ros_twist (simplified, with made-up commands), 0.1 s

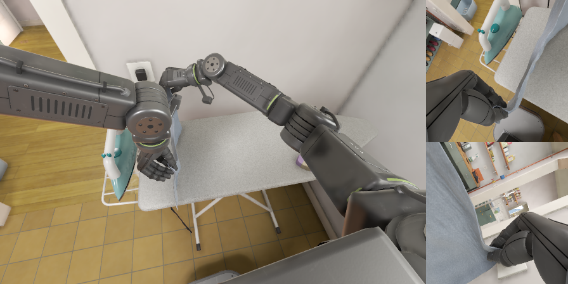R 688 -31 1108, 47 34 -81, 9 90 43, 0, tips 11 32 105, 16 40 105, 3 40 106, -11 40 103, -23 40 92. L 396 3 1110, -23 -42 -88, -42 -77 48, 0, tips 13 -32 105, 18 -43 106, 3 -37 105, -10 -38 102, -24 -40 92. Camera 127 -21 1534, 59 -18 -79, -29 -96 0

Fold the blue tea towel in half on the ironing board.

right_twist: {linear: {x: -0.017, y: -0.132, z: -0.092}, angular: {x: 0.00, y: 0.00, z: 0.00}}
right_gripper: {position: 0.000}
right_thumb: {thumb_x: 0.000, thumb_y: 0.000, thumb_z: 0.000}
right_index: {index_x: 0.000, index_y: 0.000, index_z: 0.000}
right_middle: {middle_x: 0.000, middle_y: 0.000, middle_z: 0.000}
right_ring: {ring_x: 0.000, ring_y: 0.000, ring_z: 0.000}
right_little: {little_x: 0.000, little_y: 0.000, little_z: 0.000}
left_twist: {linear: {x: -0.014, y: -0.132, z: -0.090}, angular: {x: 0.00, y: 0.00, z: 0.00}}
left_gripper: {position: 0.000}
left_thumb: {thumb_x: 0.000, thumb_y: 0.000, thumb_z: 0.000}
left_index: {index_x: 0.000, index_y: 0.000, index_z: 0.000}
left_middle: {middle_x: 0.000, middle_y: 0.000, middle_z: 0.000}
left_ring: {ring_x: 0.000, ring_y: 0.000, ring_z: 0.000}
left_little: {little_x: 0.000, little_y: 0.000, little_z: 0.000}
